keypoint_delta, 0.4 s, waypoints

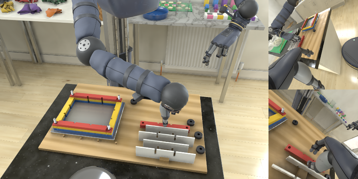R 102 569 545, 0 100 0, 15 0 99, 27, tips 15 26 124, 24 68 126, 7 68 125, -10 40 66, -22 38 59. L 348 489 830, 0 100 0, 86 0 52, 96, tips 15 12 123, 24 -105 124, 6 -106 125, -10 -40 67, -21 -39 60. Base. Camera 635, -1 62 78, 100 2 0

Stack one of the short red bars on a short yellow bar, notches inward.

R499521501501501505500501497t500500500i500500500m500500500r500500500l501500499 L500500500t500500500i500500500m500500500r500500500l500500500 B500500500
